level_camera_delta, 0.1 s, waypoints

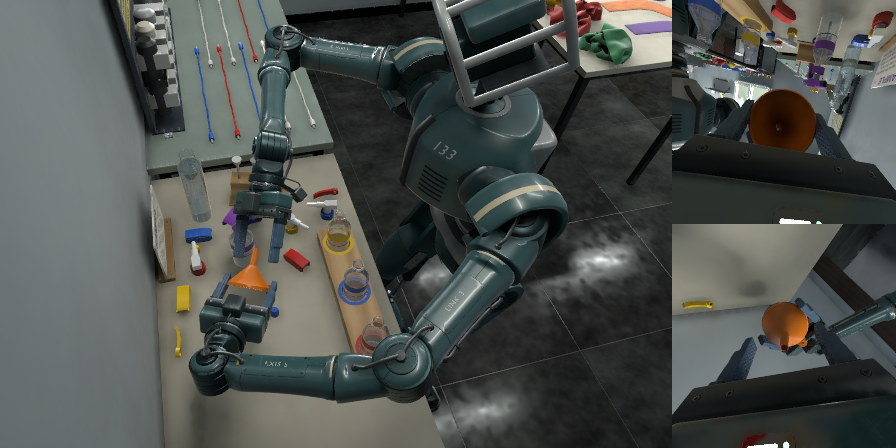R -119 806 574, -11 57 -82, 80 -44 -41, 82. L -129 840 526, 16 27 95, -98 -1 17, 80. Base. Camera 1087, 3 78 63, 100 -4 0

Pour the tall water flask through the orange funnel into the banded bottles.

R502489516501500499500 L500500500500499499496 B500500500
